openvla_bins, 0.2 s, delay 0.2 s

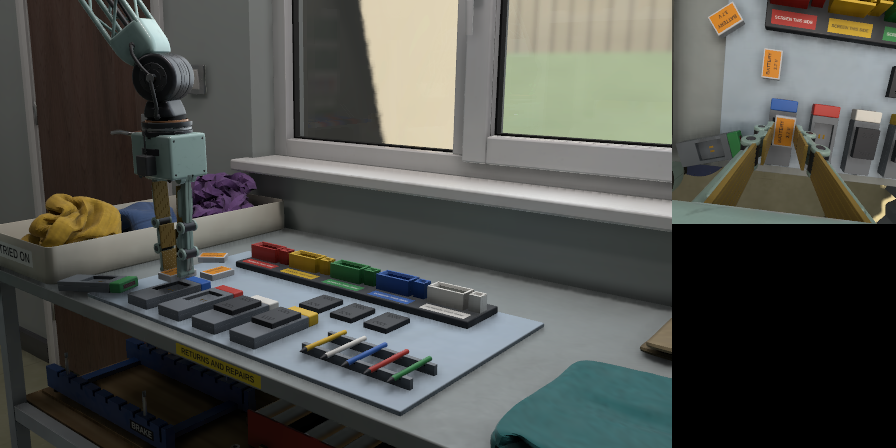R -300 69 1346, 2 97 23, 75 14 -64, 38. Base. Camera 439, 0 -98 -22

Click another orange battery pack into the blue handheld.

128 129 128 128 128 128 37 128 128 128
